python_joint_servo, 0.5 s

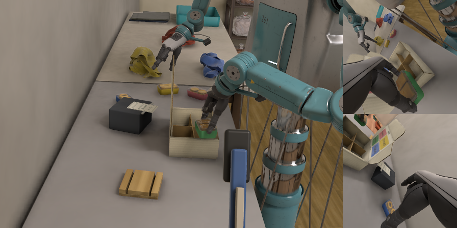R joints 28 95 -78 129 133 22 -79, 339 -351 152, 35 -4 -93, 79 55 27, 72, tips 15 -12 123, 16 105 124, 6 44 74. L joints 27 38 -51 120 54 -65 -53, 352 78 125, 35 -2 -94, 22 97 7, 54, tips 15 3 125, 15 -86 125, 6 -45 62. Torso joints 389. Base. Camera 842 1071 641, -33 -85 -41, -94 34 5
right.servo_j([0.491, 1.662, -1.360, 2.244, 2.327, 0.386, -1.374])
right.gripper.move(0.072)
right.move_thumb(0.015, -0.012, 0.123)
right.move_index(0.016, 0.105, 0.124)
right.move_middle(0.006, 0.044, 0.074)
left.servo_j([0.475, 0.657, -0.890, 2.099, 0.939, -1.143, -0.921])
left.gripper.move(0.054)
left.move_thumb(0.015, 0.003, 0.125)
left.move_index(0.015, -0.086, 0.125)
left.move_middle(0.006, -0.045, 0.062)
torso.move(0.389)
base.move(0.000, 0.000, 0.000)

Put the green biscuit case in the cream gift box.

right.servo_j([0.490, 1.661, -1.359, 2.245, 2.330, 0.387, -1.377])
right.move_index(0.016, 0.106, 0.124)
right.move_middle(0.006, 0.043, 0.075)
left.servo_j([0.500, 0.470, -1.033, 2.059, 0.809, -1.211, -0.890])
left.gripper.move(0.039)
left.move_thumb(0.014, -0.012, 0.127)
left.move_index(0.016, -0.073, 0.125)
left.move_middle(0.006, -0.045, 0.063)
